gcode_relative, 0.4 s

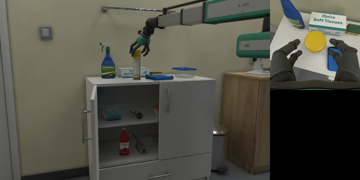R 284 -928 1040, 16 -63 -76, -97 -25 0, 81, tips 19 -49 147, 18 48 147, -18 48 146, -18 -49 146. Camera 812 631 1048, -31 -94 -16, -95 31 0

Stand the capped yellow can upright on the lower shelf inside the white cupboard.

G91 G1 X1.1 Y-0.7 Z3.6 A-1.2 B-0.4 C0.0 S81.2
M100 (ring) 0.0 -0.9 -0.3
